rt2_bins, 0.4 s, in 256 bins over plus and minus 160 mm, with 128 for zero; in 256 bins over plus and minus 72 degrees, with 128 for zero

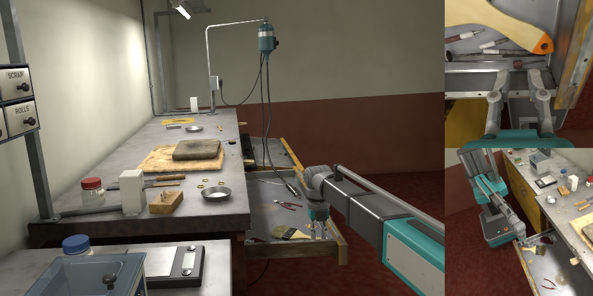R 772 133 39, 0 0 -100, 2 -100 0, 20. Camera -307 380 605, 97 3 -24, 2 -100 -6

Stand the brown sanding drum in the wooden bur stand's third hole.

0 128 128 126 128 128 128 183
